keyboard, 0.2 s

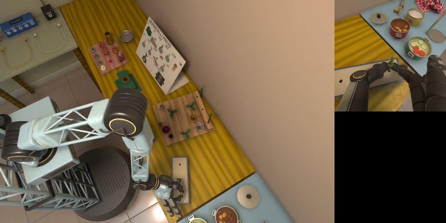R 14 1269 68, 65 73 -21, -24 -6 -97, 3, tips 0 -16 175, 30 106 171, 0 11 178, -30 106 171. Base. Camera 1401, -4 92 39, 100 4 0

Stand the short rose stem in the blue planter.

> a2 f4 s1 x3
